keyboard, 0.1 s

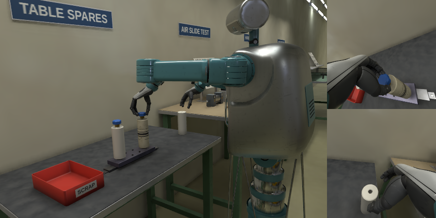R 128 286 1572, -41 90 -17, -39 0 92, 80, tips 15 -1 124, 21 94 125, 4 94 125. L -122 253 1234, 0 100 1, 100 0 -3, 32, tips 15 -22 124, 21 -69 125, 4 -69 125. Camera 472, -1 19 98, 100 5 0

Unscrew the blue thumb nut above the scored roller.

R> x1 L> d1 f1 q11 x15 thumb 0 -2 0 index 1 1 0
